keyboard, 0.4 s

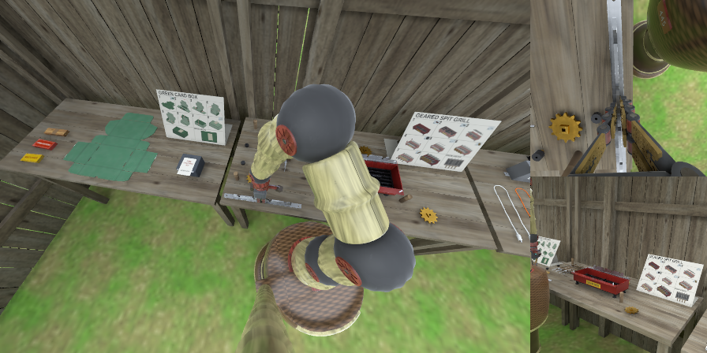R -14 855 322, 0 100 0, -15 0 -99, 6. Base. Camera 922, 0 88 47, 100 0 0

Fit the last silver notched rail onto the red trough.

> d80 r18 w3 x6
